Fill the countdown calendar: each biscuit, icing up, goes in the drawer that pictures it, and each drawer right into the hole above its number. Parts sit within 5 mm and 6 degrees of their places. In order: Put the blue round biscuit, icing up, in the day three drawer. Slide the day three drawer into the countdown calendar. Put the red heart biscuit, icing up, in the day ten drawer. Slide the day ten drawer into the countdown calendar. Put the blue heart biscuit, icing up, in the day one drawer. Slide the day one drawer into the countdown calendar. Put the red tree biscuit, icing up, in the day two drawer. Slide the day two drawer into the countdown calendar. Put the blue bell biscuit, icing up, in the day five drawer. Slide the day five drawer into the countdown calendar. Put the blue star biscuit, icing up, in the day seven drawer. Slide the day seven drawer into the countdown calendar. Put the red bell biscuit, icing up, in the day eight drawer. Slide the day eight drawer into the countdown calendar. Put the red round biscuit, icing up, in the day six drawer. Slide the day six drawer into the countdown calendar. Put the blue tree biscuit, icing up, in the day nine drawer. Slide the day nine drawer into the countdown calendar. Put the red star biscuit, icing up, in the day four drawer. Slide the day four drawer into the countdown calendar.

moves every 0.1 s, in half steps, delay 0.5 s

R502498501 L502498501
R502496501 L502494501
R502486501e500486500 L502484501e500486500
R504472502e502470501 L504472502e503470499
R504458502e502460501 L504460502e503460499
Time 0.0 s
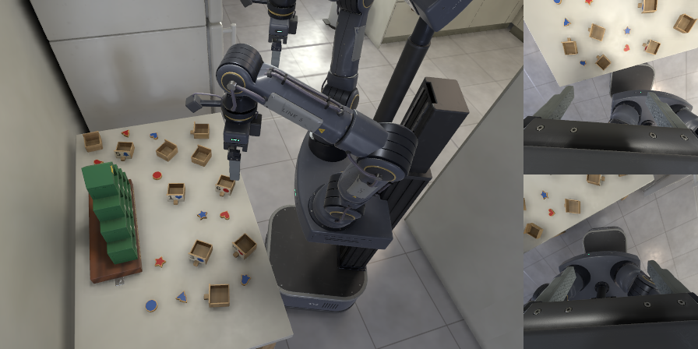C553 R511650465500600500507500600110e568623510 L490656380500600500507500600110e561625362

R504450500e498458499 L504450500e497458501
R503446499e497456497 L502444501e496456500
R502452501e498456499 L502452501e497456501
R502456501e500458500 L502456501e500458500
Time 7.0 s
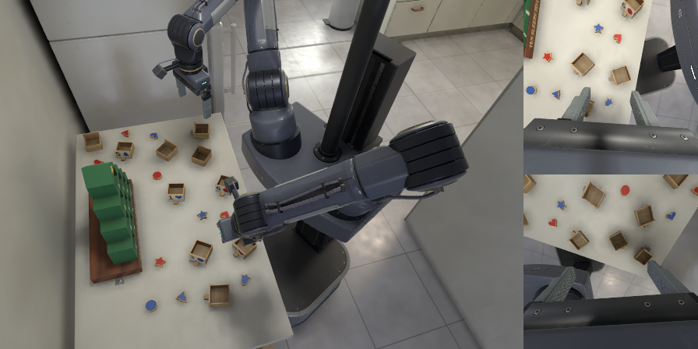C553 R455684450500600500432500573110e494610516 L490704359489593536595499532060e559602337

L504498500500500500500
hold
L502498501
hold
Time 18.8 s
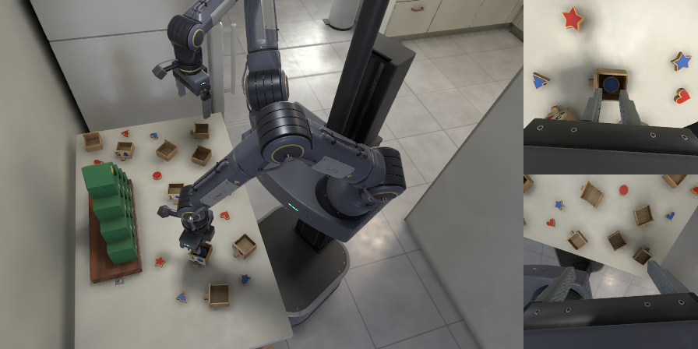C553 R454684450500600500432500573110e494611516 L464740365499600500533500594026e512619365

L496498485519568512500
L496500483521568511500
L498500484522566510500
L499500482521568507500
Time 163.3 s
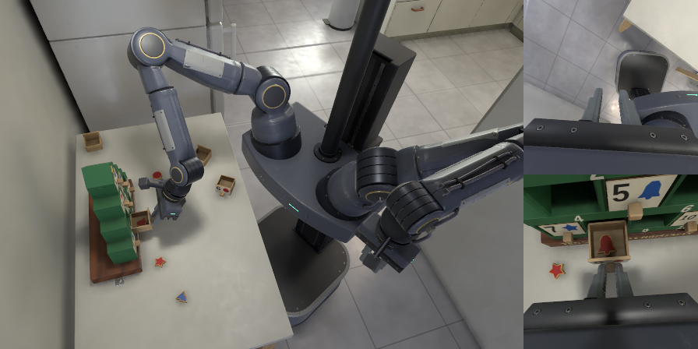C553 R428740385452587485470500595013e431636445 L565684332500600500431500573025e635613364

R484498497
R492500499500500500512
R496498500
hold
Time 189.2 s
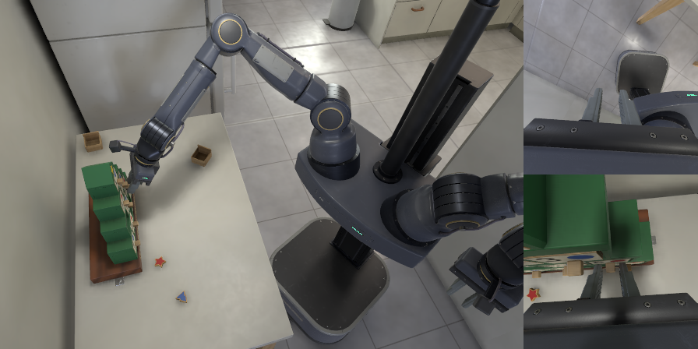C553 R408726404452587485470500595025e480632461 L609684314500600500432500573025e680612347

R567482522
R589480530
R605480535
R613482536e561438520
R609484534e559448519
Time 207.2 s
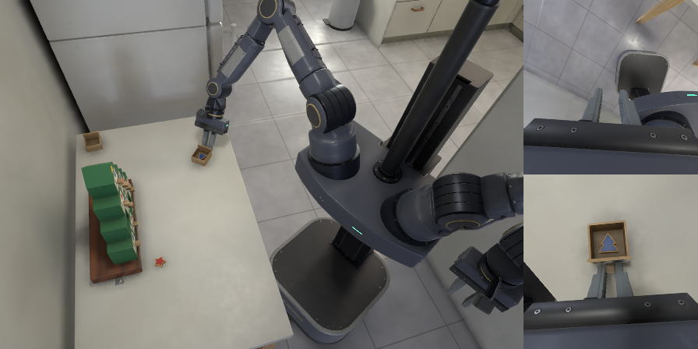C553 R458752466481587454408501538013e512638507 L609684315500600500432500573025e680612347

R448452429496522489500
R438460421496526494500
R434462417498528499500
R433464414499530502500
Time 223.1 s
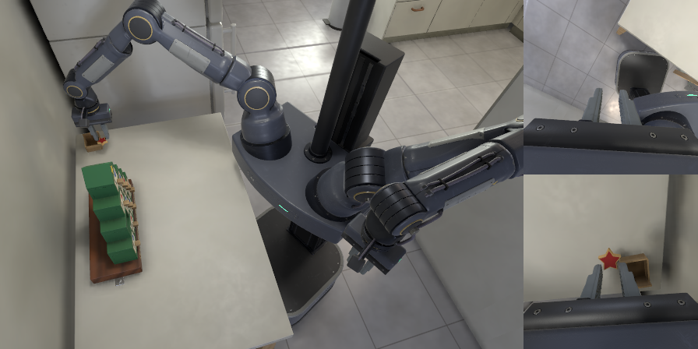C553 R366738464501600500404501472025e427628465 L558684331500600500431500572025e628612364

hold
hold
hold
hold
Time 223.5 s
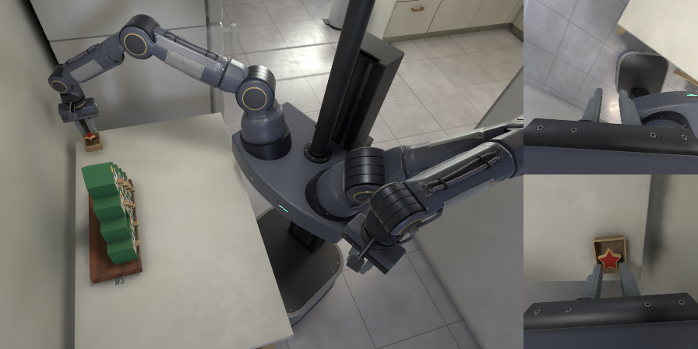C553 R354742471501600500407501464025e421642469 L558684331500600500431500572025e628612364

R503496499
hold
hold
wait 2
R504500500
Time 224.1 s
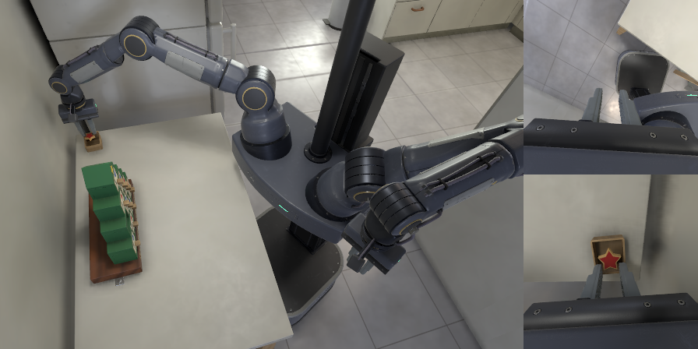C553 R354743471501600500407500464025e421643469 L558684331500600500431500572025e628612364

R504504500500498500500
R504508500
R504508500
R504508502
R504508502
R502510501
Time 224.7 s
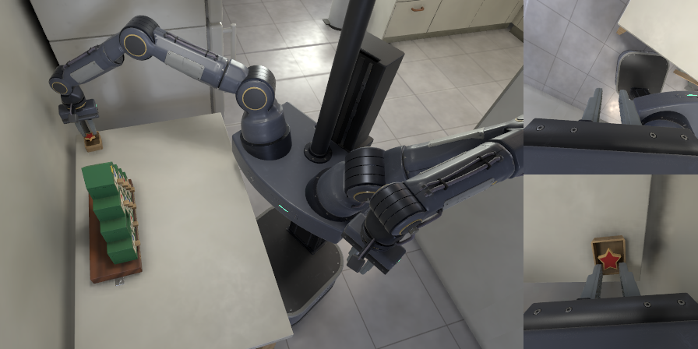C553 R355743470501600500407500464025e421642469 L558684331500600500431500572025e628612364

R502510501
R502508501
R502508501
R502508501
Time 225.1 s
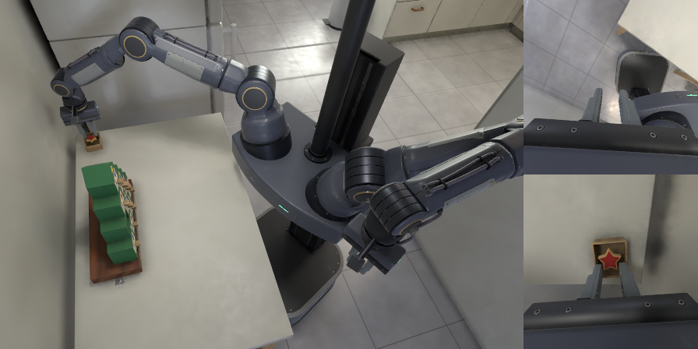C553 R355745470501600500407500463025e420643469 L558684331500600500431500572025e628612364

R502508501
R503508499
R503508499
R502508501
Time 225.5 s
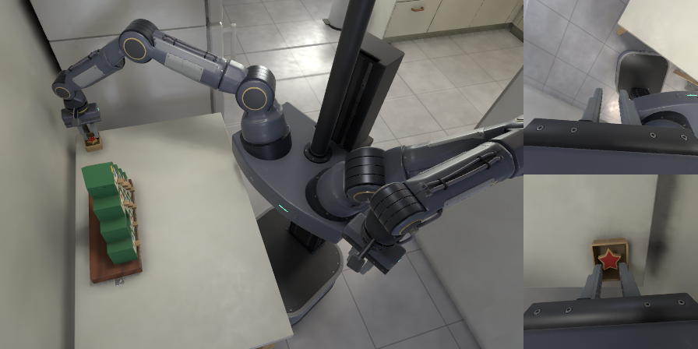C553 R355747470501600500407501463025e420645469 L558684331500600500431500572025e628612364

R502504501500500500504
hold
hold
hold
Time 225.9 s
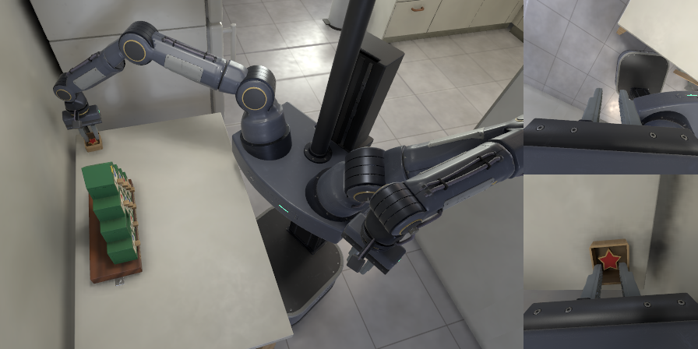C553 R355749470501600500407500463025e419646469 L558684331500600500431500572025e628612364

hold
hold
R502498501499500502497
hold
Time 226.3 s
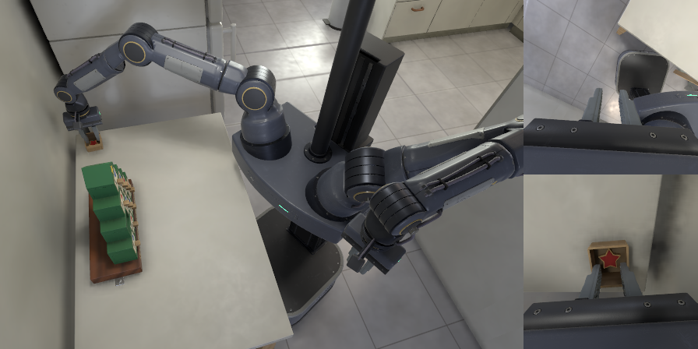C553 R355751470501600500407501463028e419647469 L558684331500600500431500572025e628612364

hold
R502498501500500500496
hold
hold
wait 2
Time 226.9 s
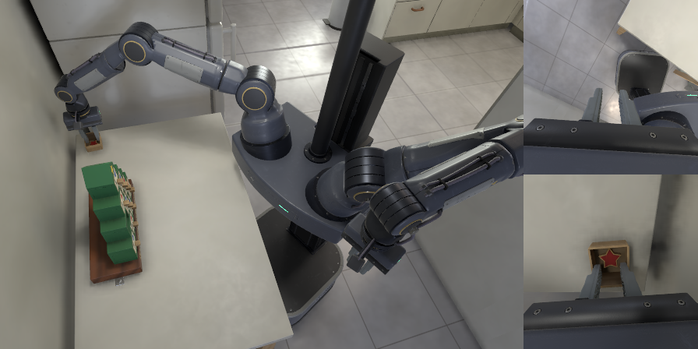C553 R355751470500600500407500463028e419647469 L558684331500600500431500572025e628612364

R502490501
R503482499
R503472499
R503468497500500500540
R504472495500500500540
R505480493500502500540
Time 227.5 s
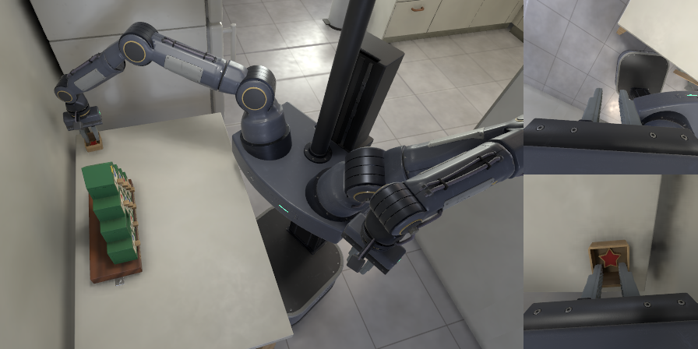C553 R355751470500600500407500463024e419647469 L558684331500600500431500572025e628612364

R505486493500502500540
R505490493500502500540
R504500495500500500527
R503508497
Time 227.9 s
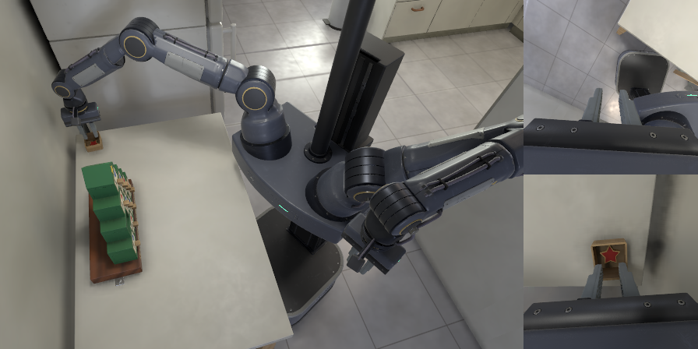C553 R355745470500600500407500463024e420644469 L558684331500600500431500572025e628612364

R503514499500500500500
R502518501
R502526501
R502528501
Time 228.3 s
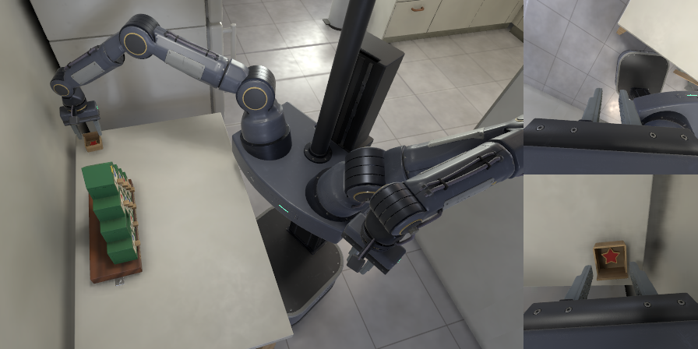C553 R356743468500600500407500464062e421641468 L558684331500600500431500572025e628612364

R502524501
R502516501
hold
hold
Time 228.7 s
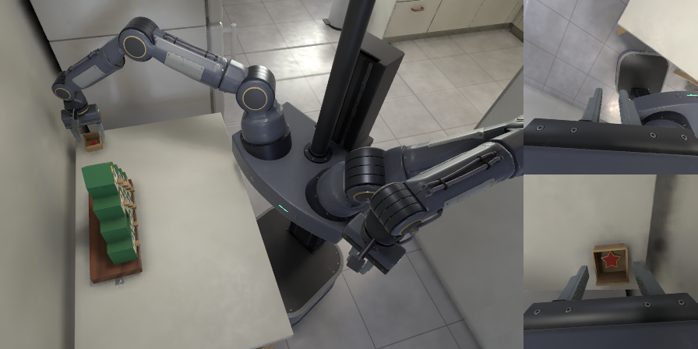C553 R356747468500600500407500464068e420643468 L558684331500600500431500572025e628612364

hold
R502498501500500500481
hold
hold
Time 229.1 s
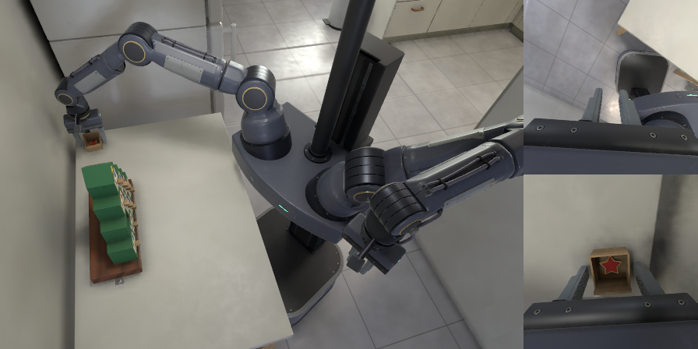C553 R356752468500600500407500464068e419646468 L558684331500600500431500572025e628612364

hold
hold
hold
hold
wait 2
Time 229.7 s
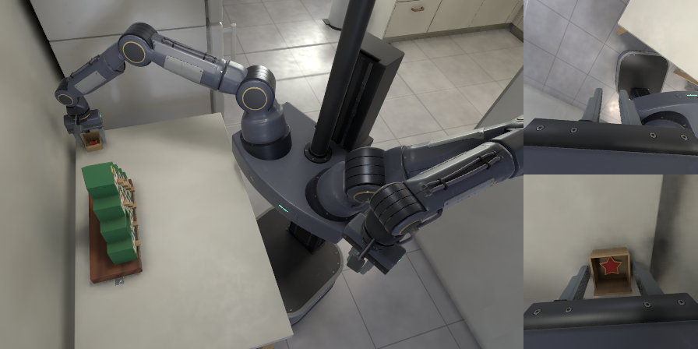C553 R356752468500600500407500464058e419647468 L558684331500600500431500572025e628612364

hold
R502494501500504500500
R502490501500510500500
R502488501500524500500
R501488503500540500500
R501492503500556500500
R501496503500564500500
R501498503502568501500
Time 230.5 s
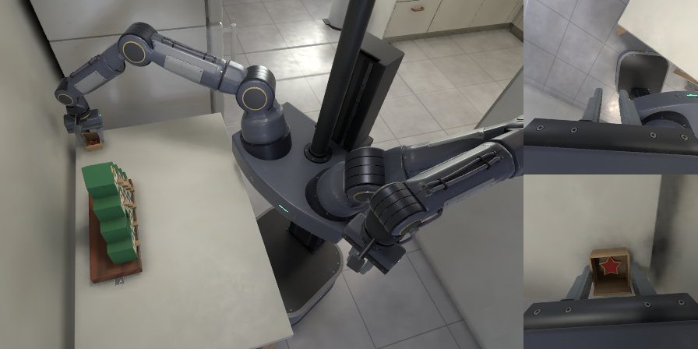C553 R356751468501600500406501466053e419647467 L558684331500600500431500572025e628612364

R501498503502568501500
R502498501500566500500
R499498502500568500500
R499498502500570500500e500502480
